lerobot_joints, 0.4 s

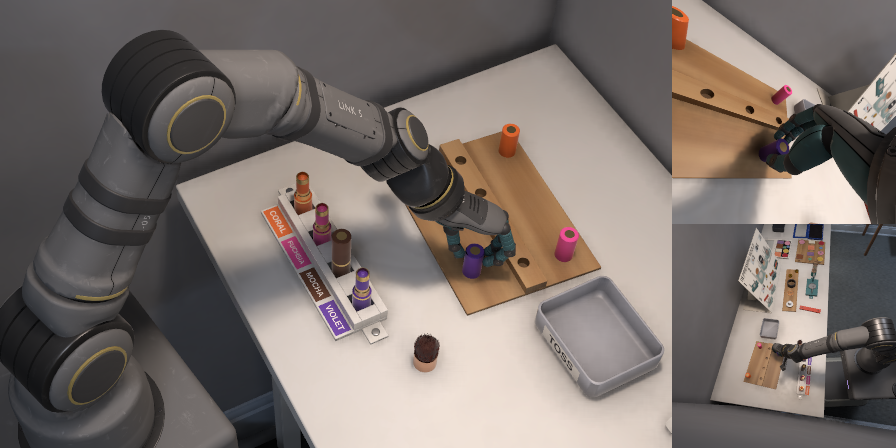R joints -9 29 -9 110 -56 26 95, 531 -64 41, 0 0 -100, 70 -72 0, 21, tips 13 23 104, 20 56 105, 5 56 105. Torso joints 501. Base. Camera -61 -569 1107, 36 48 -80, 80 -60 1
{"j1.pos": -8.6, "j2.pos": 28.7, "j3.pos": -9.5, "j4.pos": 109.5, "j5.pos": -56.3, "j6.pos": 26.4, "j7.pos": 95.3, "grip.pos": 26, "thumb_x.pos": 12.6, "thumb_y.pos": 22.5, "thumb_z.pos": 104.3, "index_x.pos": 20.4, "index_y.pos": 55.9, "index_z.pos": 105.2, "middle_x.pos": 5.5, "middle_y.pos": 55.8, "middle_z.pos": 105.3, "t1.pos": 501.4, "forward.pos": 0.0, "left.pos": 0.0, "turn_left.pos": 0.0}

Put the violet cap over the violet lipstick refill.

{"j1.pos": -8.7, "j2.pos": 28.8, "j3.pos": -9.6, "j4.pos": 109.5, "j5.pos": -56.5, "j6.pos": 26.2, "j7.pos": 95.5, "grip.pos": 4, "thumb_x.pos": 12.6, "thumb_y.pos": 22.0, "thumb_z.pos": 104.4, "index_x.pos": 19.5, "index_y.pos": 48.1, "index_z.pos": 105.3, "middle_x.pos": 5.5, "middle_y.pos": 55.1, "middle_z.pos": 105.8, "t1.pos": 501.4, "forward.pos": 0.1, "left.pos": 0.0, "turn_left.pos": 0.0}
